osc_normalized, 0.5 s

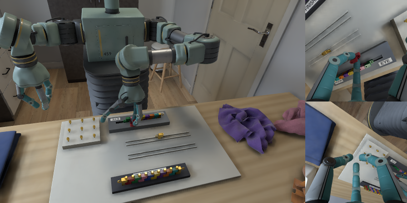R 417 -286 165, 0 0 -100, 1 100 0, 18, tips 0 -17 146, 14 9 146, -14 9 146. L 462 12 71, 24 0 -97, -4 -100 -1, 74, tips 0 111 126, 12 -4 147, -10 -3 147. Base. Camera 987 -84 584, -75 24 -62, 26 96 6

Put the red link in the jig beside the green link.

[0.000, 0.000, 0.000, 0.000, 0.000, 0.000, 0.74, 0.000, 0.000, 0.000, 0.000, 0.000, 0.000, 0.000, 0.000, 0.000, -0.177, -0.126, -0.073, 0.000, 0.000, 0.000, 0.17, 0.000, 0.000, 0.000, 0.000, 0.000, 0.000, 0.000, 0.000, 0.000, 0.000, 0.000, 0.000]
